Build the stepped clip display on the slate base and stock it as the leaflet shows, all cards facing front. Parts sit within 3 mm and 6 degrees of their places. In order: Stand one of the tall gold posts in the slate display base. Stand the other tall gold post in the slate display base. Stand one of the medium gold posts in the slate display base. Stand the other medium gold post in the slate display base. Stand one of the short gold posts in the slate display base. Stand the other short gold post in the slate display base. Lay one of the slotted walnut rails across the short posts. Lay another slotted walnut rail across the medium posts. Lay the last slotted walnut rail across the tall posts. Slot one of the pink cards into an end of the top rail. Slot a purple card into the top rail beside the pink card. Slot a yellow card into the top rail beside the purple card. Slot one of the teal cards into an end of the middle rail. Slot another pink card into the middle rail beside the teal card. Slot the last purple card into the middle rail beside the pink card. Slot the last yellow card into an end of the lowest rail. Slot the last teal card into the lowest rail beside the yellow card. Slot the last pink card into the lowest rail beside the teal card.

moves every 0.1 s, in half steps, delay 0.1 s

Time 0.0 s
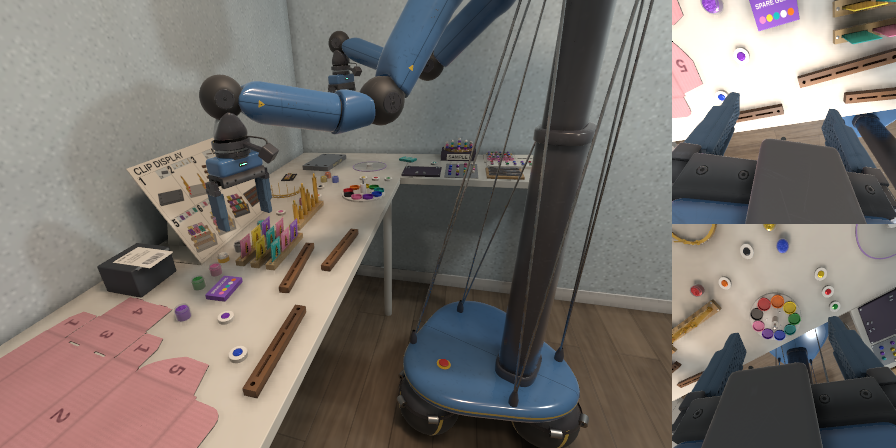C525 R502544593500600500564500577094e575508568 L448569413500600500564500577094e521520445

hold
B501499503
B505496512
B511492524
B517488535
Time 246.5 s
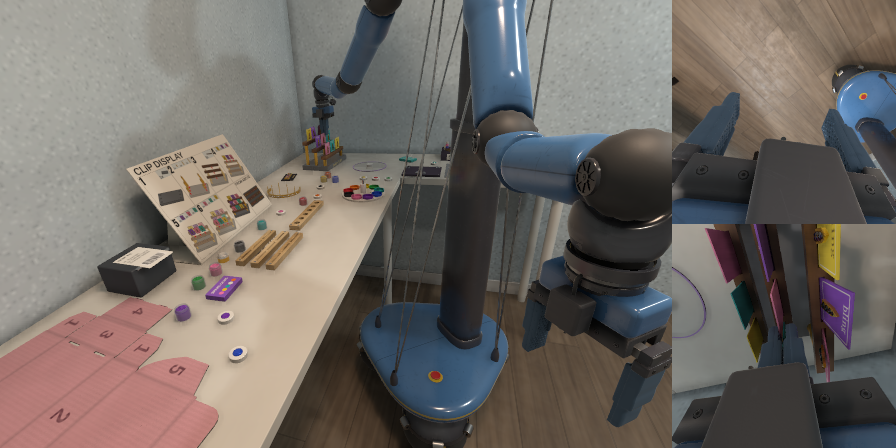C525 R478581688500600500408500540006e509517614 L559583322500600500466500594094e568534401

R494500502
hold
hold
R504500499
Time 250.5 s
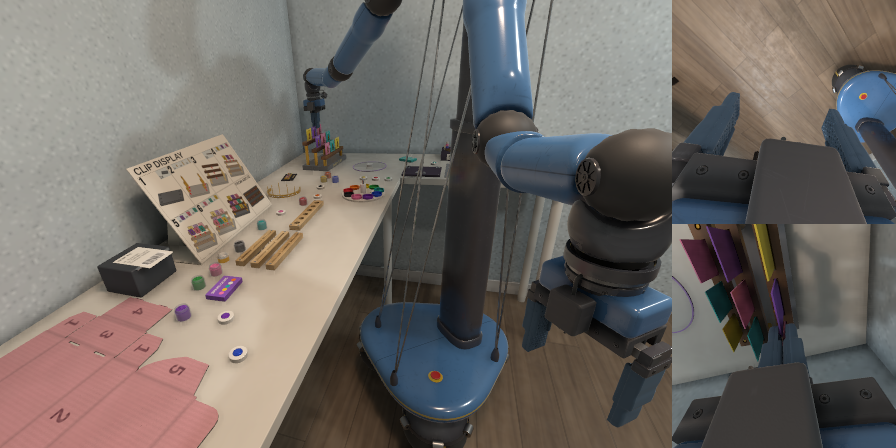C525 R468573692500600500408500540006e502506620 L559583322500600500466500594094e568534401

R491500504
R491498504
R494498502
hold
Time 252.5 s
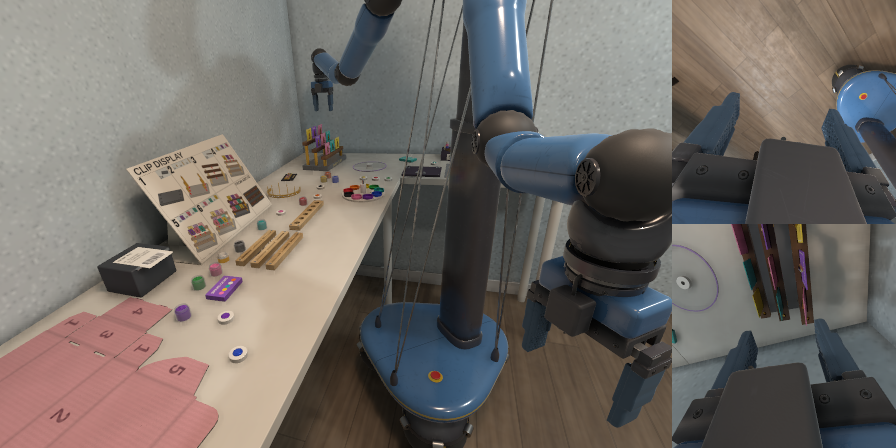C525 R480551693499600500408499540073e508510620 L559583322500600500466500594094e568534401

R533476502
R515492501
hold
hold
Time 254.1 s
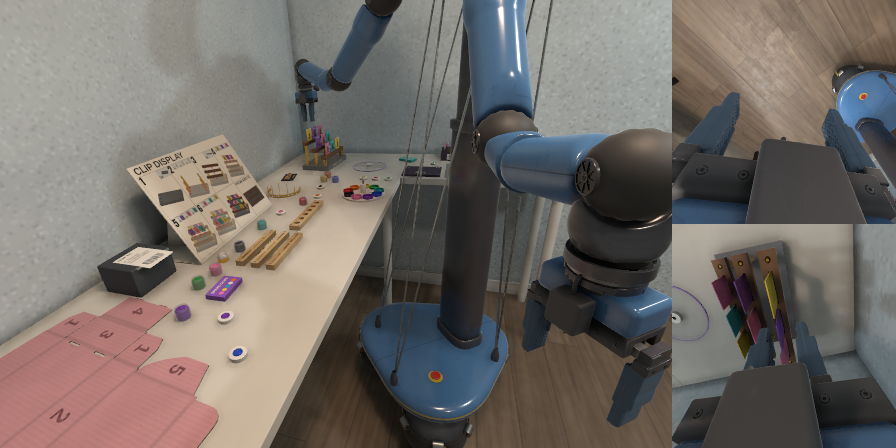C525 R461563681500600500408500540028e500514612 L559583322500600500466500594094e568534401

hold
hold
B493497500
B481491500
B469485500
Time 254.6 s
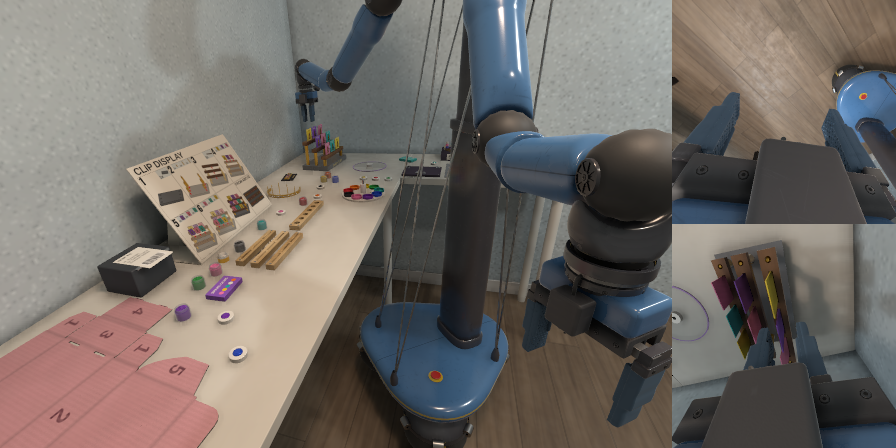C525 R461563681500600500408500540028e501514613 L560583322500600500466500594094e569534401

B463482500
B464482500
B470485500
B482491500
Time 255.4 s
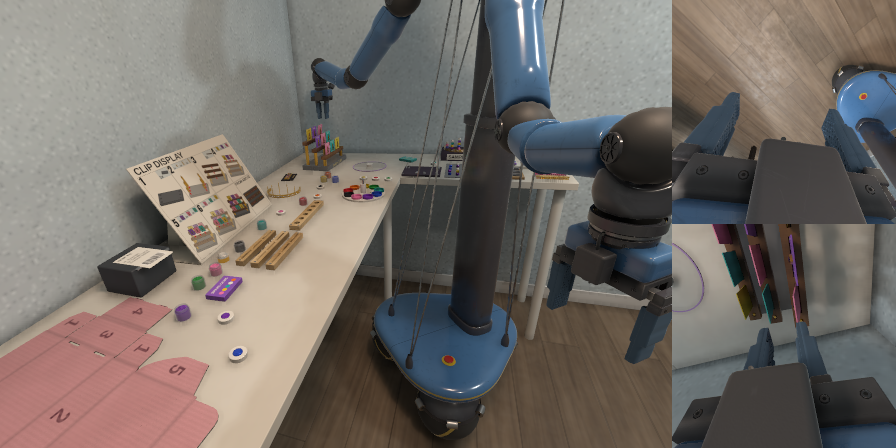C525 R477563697500600500408500540028e516514629 L575583338500600500466500594094e584534417

hold
R510504509
hold
hold
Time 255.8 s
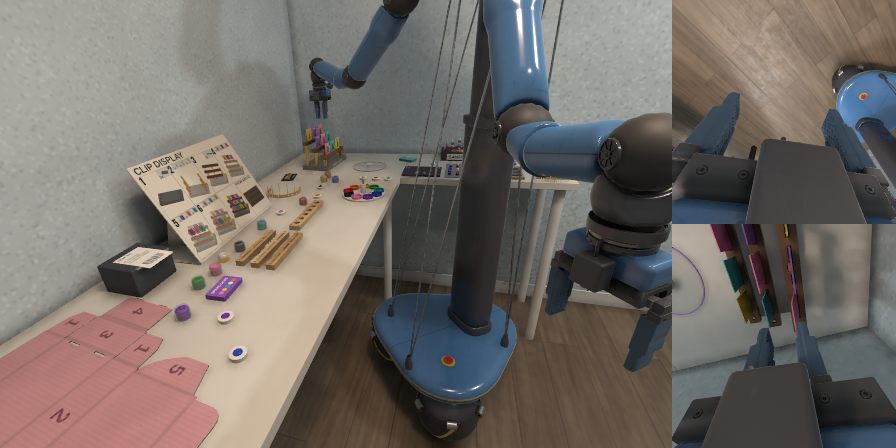C525 R476563697500600500408500540028e516515628 L575583338500600500466500594094e583534417

hold
hold
R484504502
R471510509
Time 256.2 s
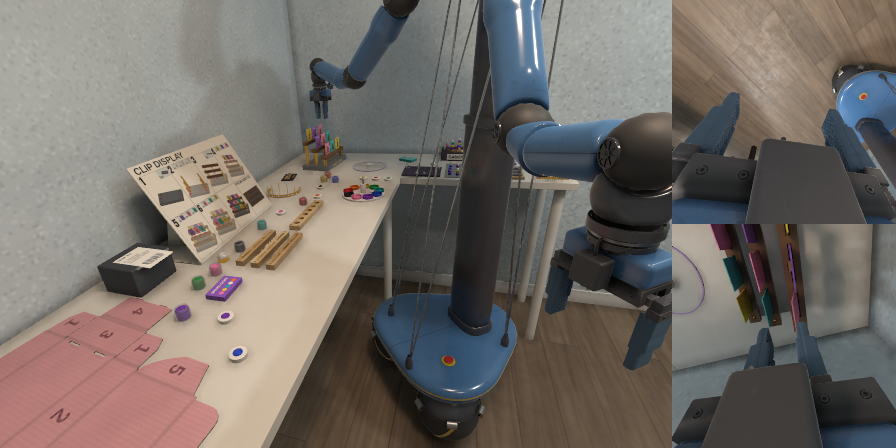C525 R476563696500600500408500540028e516515628 L575583338500600500466500594094e583534417

R473516508
R482518505
R492510501502500499500
R497502499
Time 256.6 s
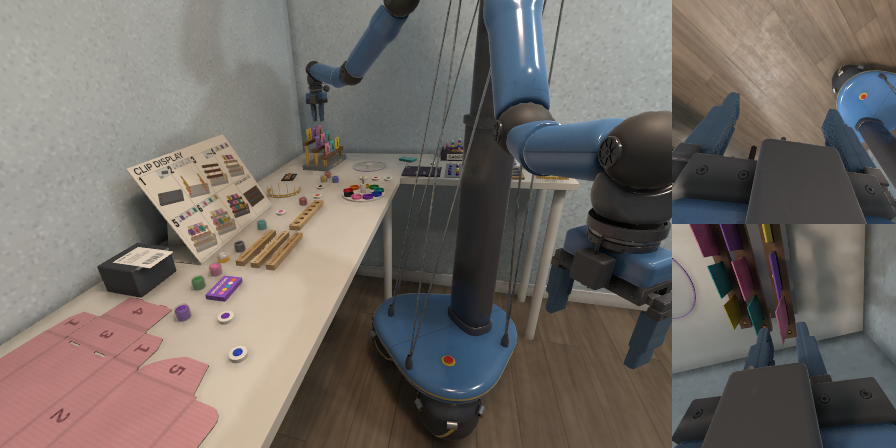C525 R471566698500600500408500540028e513510630 L575583338500600500466500594094e583534417

hold
hold
hold
hold
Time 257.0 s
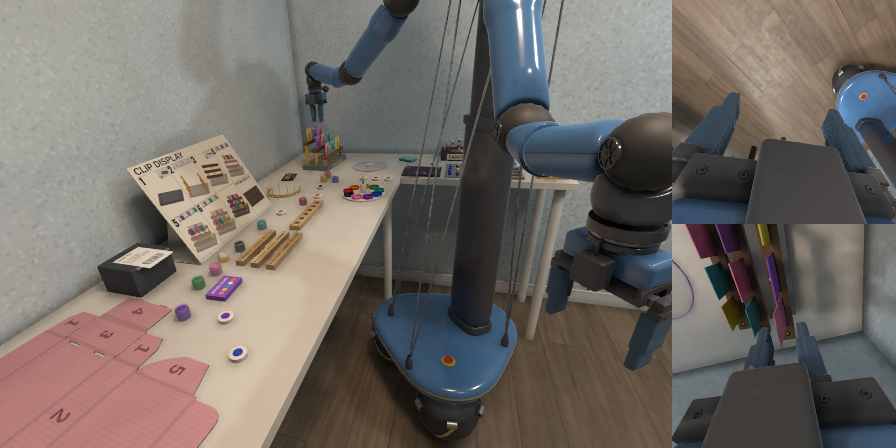C525 R470566698500600501408500540028e512511630 L575583338500600500466500594094e583534417

R501500502
R501500502
hold
hold
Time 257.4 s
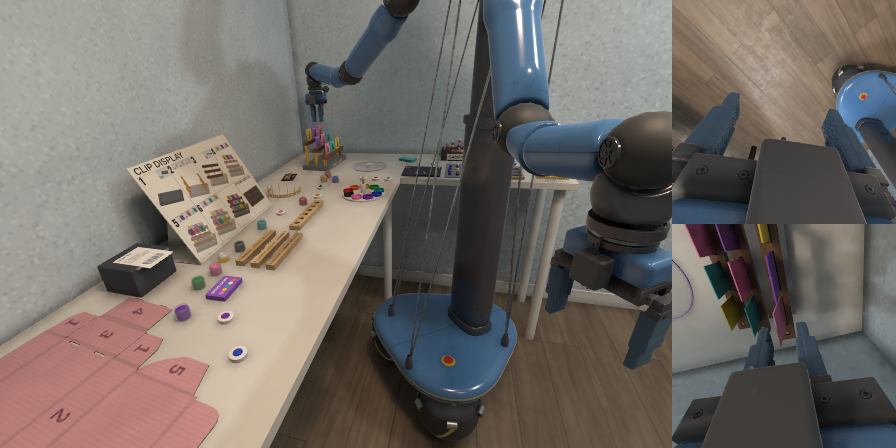C525 R470567698500600500408500540028e512510630 L575583338500600500466500594094e583534417

R503514503
R504528505
R501530504
R500524500
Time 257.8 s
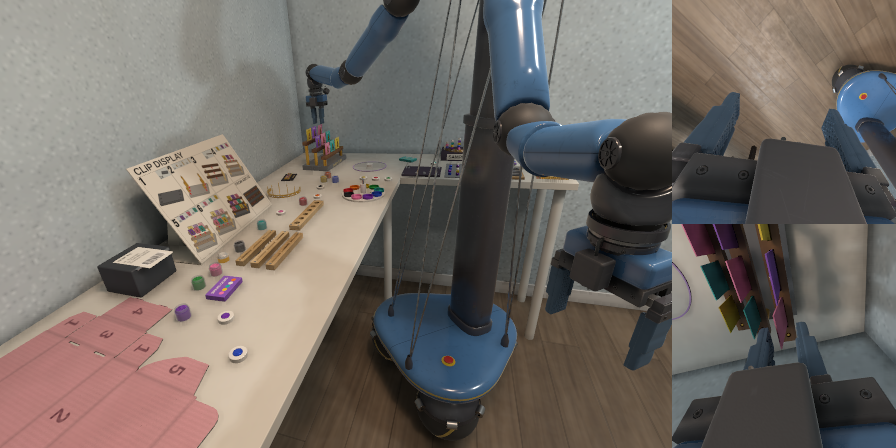C525 R471570699500600500408500540028e513510630 L575583338500600500466500594094e583534417

R500512500
R500502500
hold
R500500500500500500480
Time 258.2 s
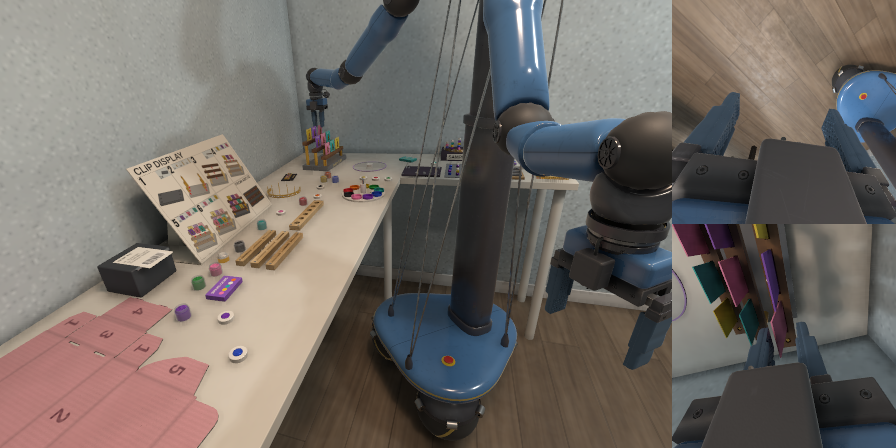C525 R471573699500600500408500540028e513510630 L575583338500600500466500594094e583534417

R500500500
hold
hold
hold
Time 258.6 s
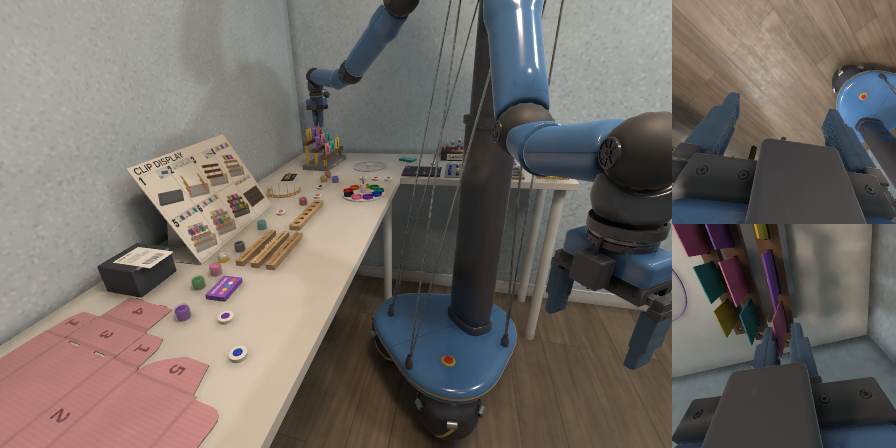C525 R471573699500600500408500540009e513510630 L575583338500600500466500594094e583534417

hold
hold
hold
hold
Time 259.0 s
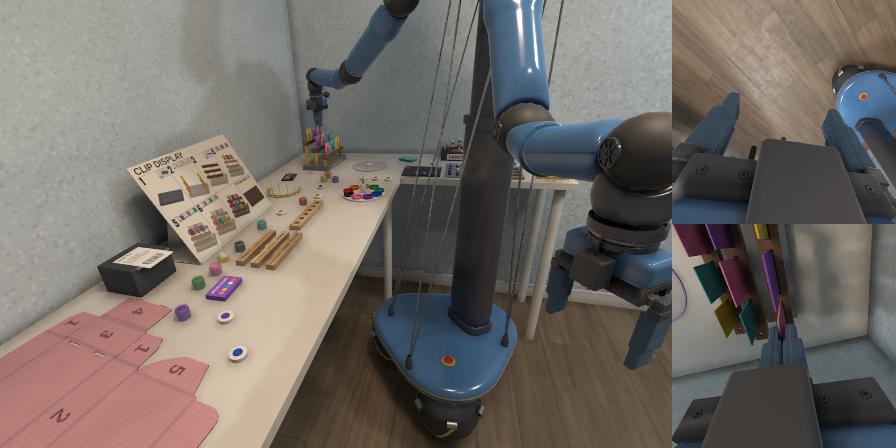C525 R471573699500600500408500540005e513510630 L575583338500600500466500594094e583534417

hold
hold
R499498498
hold
R500500500
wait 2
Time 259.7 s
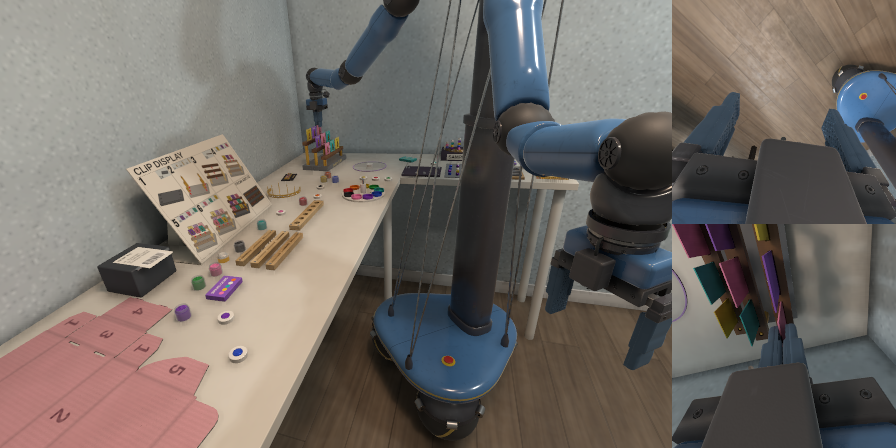C525 R471573698500600500408500540005e513510630 L575583338500600500466500594094e583534417

R494498502
R491498504
R491500504
hold
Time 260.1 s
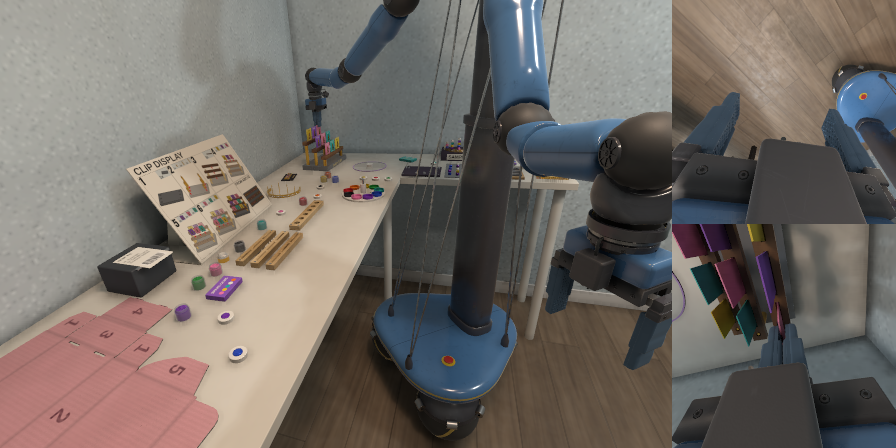C525 R469573699500600500408500540005e512509631 L575583338500600500466500594094e583534417

R498500501
hold
R504498499
R509498496
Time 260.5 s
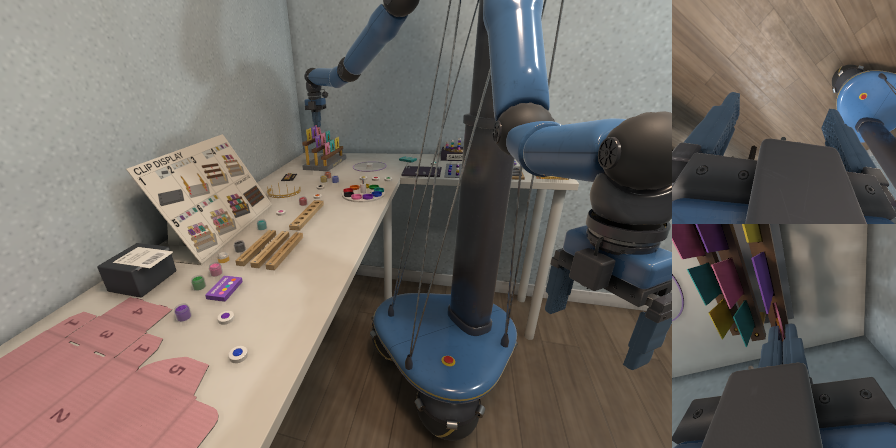C525 R469573699500600500408500540005e511507631 L575583338500600500466500594094e583534417

R509500496
R507500497
R506500498
R504500499
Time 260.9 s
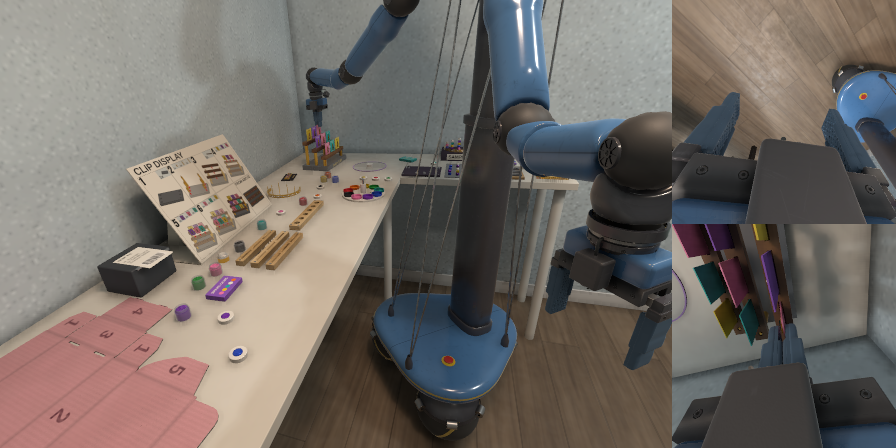C525 R471573699500600500408500540005e512510630 L575583338500600500466500594094e583534417

hold
R502496499500500500519
R504472499
R510444498503500501540
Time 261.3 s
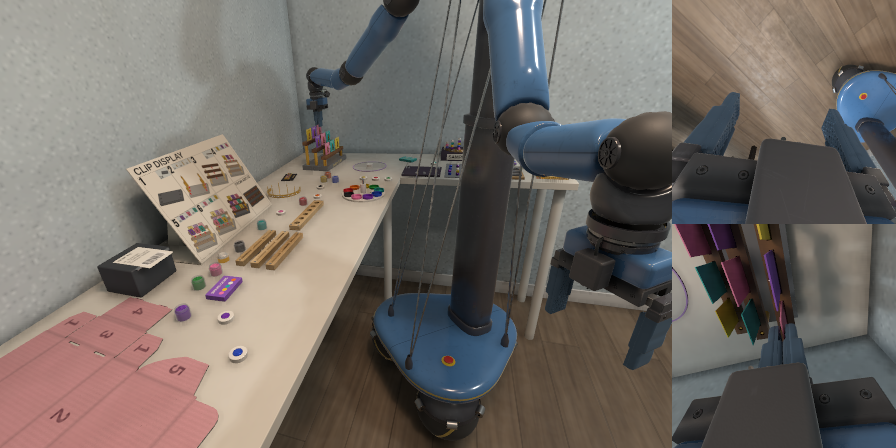C525 R471572698500600500408500540005e513511630 L575583338500600500466500594094e583534417

R524430495508500505540
R540428487514500508540
R547428484516500509540
R549426483518500508540
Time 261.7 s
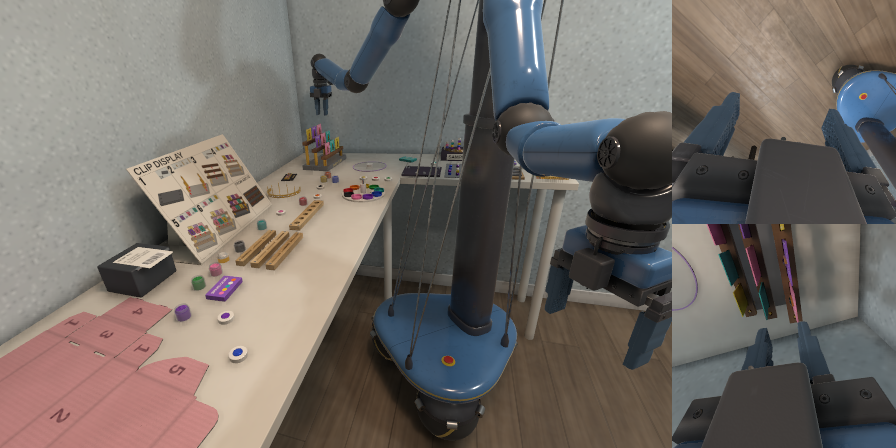C525 R477556697496600508408493540038e517518626 L575583338500600500466500594094e583534417

R542444486514500508540
R529470491508500505534
R514490497505500502500
R504498500
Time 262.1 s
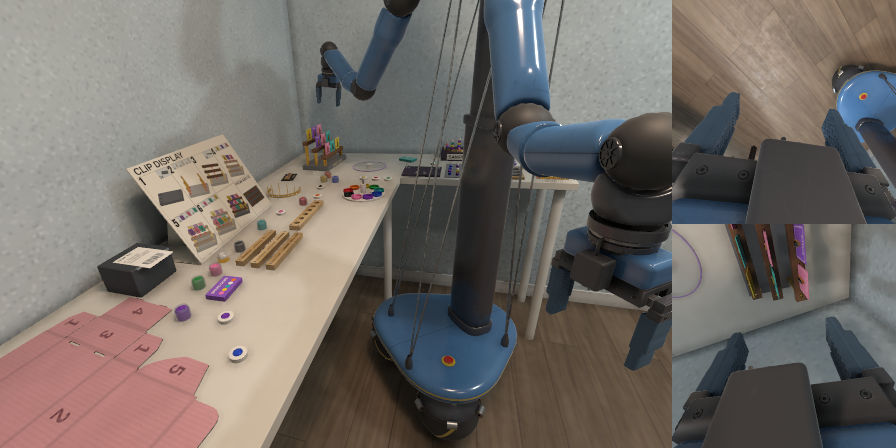C525 R485546694490598518409484539093e523525621 L575583338500600500466500594094e583534417

hold
hold
hold
hold
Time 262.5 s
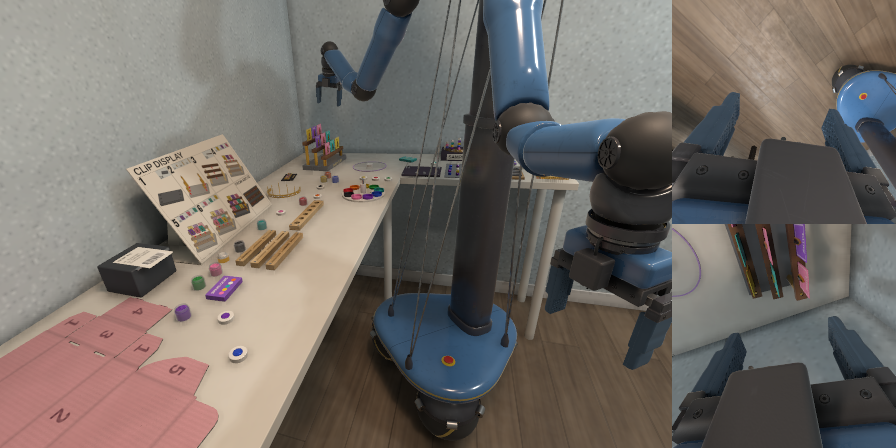C525 R486546694491598518409484538094e524526620 L575583338500600500466500594094e583534417

hold
hold
hold
hold
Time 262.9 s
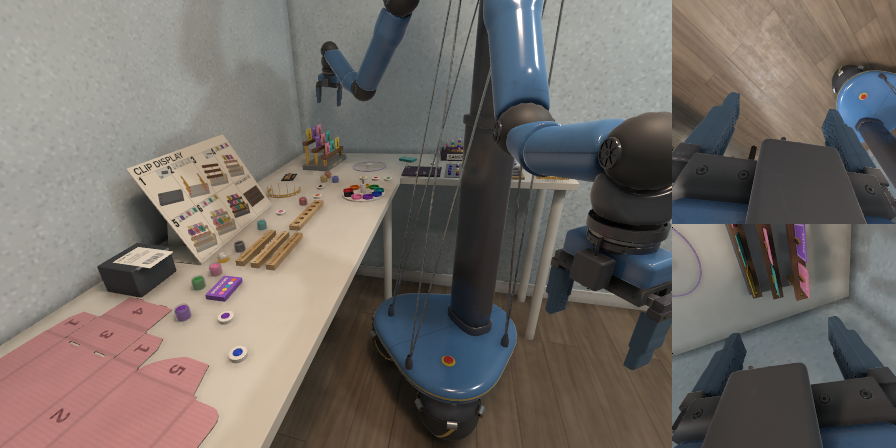C525 R486546694491598518409484538094e524526620 L575583338500600500466500594094e583534417

hold
hold
hold
hold
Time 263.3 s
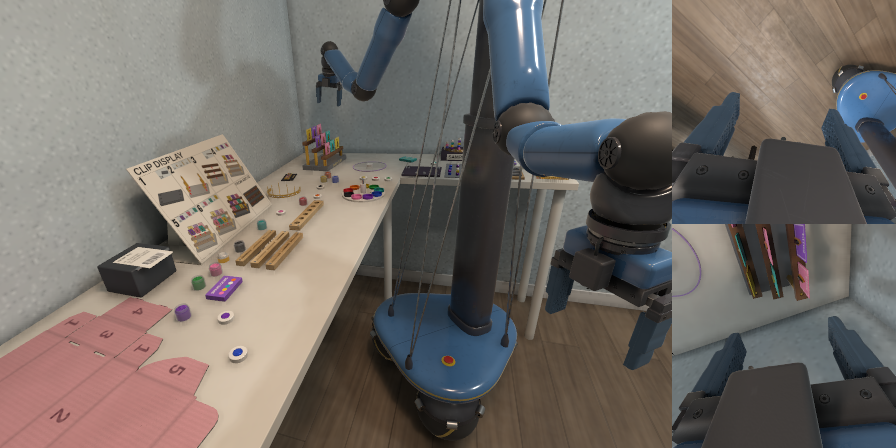C525 R486546694491598518409484538094e524526620 L575583338500600500466500594094e583534417

done
